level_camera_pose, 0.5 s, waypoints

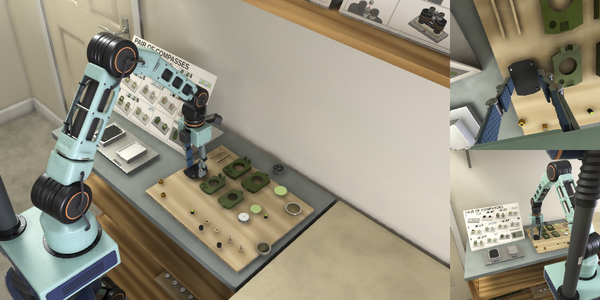R -74 1106 1200, 0 100 -1, 69 -1 -72, 51. Base. Camera 1147, 1 65 76, 100 -2 0
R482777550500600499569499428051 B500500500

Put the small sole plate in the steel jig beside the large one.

R481765550500600499569499428043
